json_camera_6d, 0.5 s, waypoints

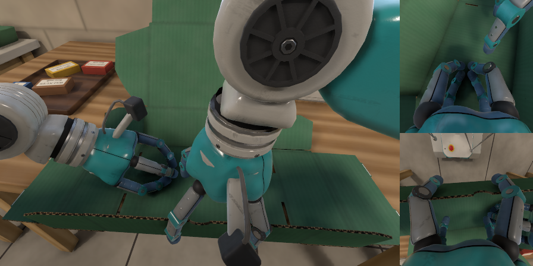R 20 93 256, -11 73 68, -64 -58 52, 108, tips 0 -59 124, 63 0 123, 0 62 123, -62 0 123. L -56 65 331, 73 38 57, 61 2 -79, 12, tips 0 13 123, 12 0 123, 0 -13 123, -12 0 123. Base. Head 7 42. Camera 1050, 0 -75 -67
{"right": {"position": [0.020, 0.093, 0.256], "rotation": [-0.764, 0.371, -0.528, -0.635, -0.575, 0.515], "gripper": 0.108, "thumb": [0.000, -0.059, 0.124], "index": [0.063, 0.000, 0.123], "middle": [0.000, 0.062, 0.123], "ring": [-0.062, 0.000, 0.123]}, "left": {"position": [-0.056, 0.065, 0.331], "rotation": [0.307, -0.926, 0.218, 0.609, 0.015, -0.793], "gripper": 0.012, "thumb": [0.000, 0.013, 0.123], "index": [0.012, 0.000, 0.123], "middle": [0.000, -0.013, 0.123], "ring": [-0.012, 0.000, 0.123]}, "base": [0.000, 0.000, 0.000], "head": [0.122, 0.731]}

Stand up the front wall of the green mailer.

{"right": {"position": [0.020, 0.132, 0.277], "rotation": [-0.779, 0.418, -0.467, -0.627, -0.528, 0.573], "gripper": 0.108, "thumb": [0.000, -0.059, 0.123], "index": [0.060, 0.000, 0.123], "middle": [0.000, 0.063, 0.123], "ring": [-0.062, 0.000, 0.124]}, "left": {"position": [-0.060, 0.080, 0.340], "rotation": [0.315, -0.917, 0.245, 0.621, 0.004, -0.783], "gripper": 0.047, "thumb": [0.000, 0.013, 0.123], "index": [0.013, 0.000, 0.124], "middle": [0.000, -0.047, 0.130], "ring": [-0.051, 0.000, 0.129]}, "base": [0.000, 0.000, 0.000], "head": [0.122, 0.731]}
